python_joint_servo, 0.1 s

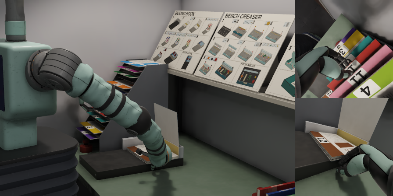R joints 54 19 -89 43 30 16 69, 547 -11 846, 3 58 -81, 89 35 29, 5, tips 13 30 105, 18 48 105, 3 48 105. L joints 23 46 -5 95 85 -111 -141, 514 394 1032, 81 -16 -56, 55 -11 83, 12, tips 13 -27 105, 18 -52 105, 3 -51 105. Torso joints 390. Base. Camera -561 -1433 1507, 59 78 -20, 80 -60 0
right.servo_j([0.938, 0.334, -1.562, 0.747, 0.520, 0.275, 1.212])
right.gripper.move(0.005)
right.move_thumb(0.013, 0.030, 0.105)
right.move_index(0.018, 0.048, 0.105)
right.move_middle(0.003, 0.048, 0.105)
left.servo_j([0.397, 0.810, -0.093, 1.652, 1.479, -1.933, -2.459])
left.gripper.move(0.012)
left.move_thumb(0.013, -0.027, 0.105)
left.move_index(0.018, -0.052, 0.105)
left.move_middle(0.003, -0.051, 0.105)
torso.move(0.390)
base.move(0.000, 0.000, 0.000)

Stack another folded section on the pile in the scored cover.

right.servo_j([0.946, 0.322, -1.572, 0.735, 0.521, 0.277, 1.222])
right.gripper.move(0.011)
right.move_index(0.019, 0.060, 0.108)
right.move_middle(0.003, 0.049, 0.105)
left.servo_j([0.478, 0.778, -0.125, 1.546, 1.444, -1.910, -2.498])
left.move_index(0.018, -0.051, 0.105)
